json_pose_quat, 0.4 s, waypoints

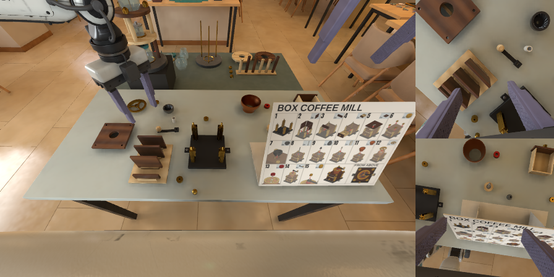R 464 -295 391, 14 1 -99, 0 -100 -1, 128. L 487 207 213, 0 1 -100, 81 -58 0, 78. Base. Head 0 54. Camera 143 0 539, 58 0 -81, 0 -100 0
{"right": {"position": [0.464, -0.295, 0.391], "rotation": [0.004, -0.998, 0.000, -0.069], "gripper": 0.128}, "left": {"position": [0.487, 0.207, 0.213], "rotation": [0.003, -0.889, -0.458, -0.001], "gripper": 0.078}, "base": [0.000, 0.000, 0.000], "head": [-0.002, 0.949]}

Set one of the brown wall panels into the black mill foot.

{"right": {"position": [0.503, -0.372, 0.367], "rotation": [0.001, -0.993, 0.002, -0.114]}, "left": {"position": [0.476, 0.220, 0.136], "rotation": [0.000, -0.733, -0.680, -0.001], "gripper": 0.024}}
